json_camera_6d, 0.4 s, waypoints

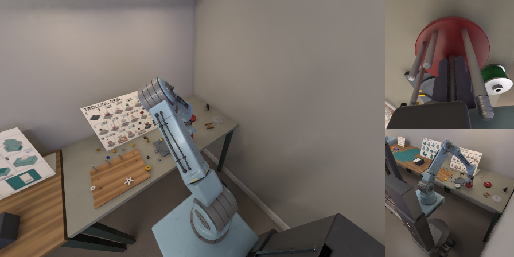R -47 31 881, 0 71 70, 67 52 -53, 7. Base. Camera 1512, 0 -71 -70
{"arm": {"position": [-0.047, 0.031, 0.881], "rotation": [0.740, -0.472, 0.479, 0.672, 0.518, -0.528], "gripper": 0.007}, "base": [0.000, 0.000, 0.000]}

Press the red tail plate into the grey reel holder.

{"arm": {"position": [-0.076, 0.033, 0.869], "rotation": [0.974, -0.159, 0.160, 0.226, 0.682, -0.696], "gripper": 0.000}, "base": [0.000, 0.000, 0.000]}
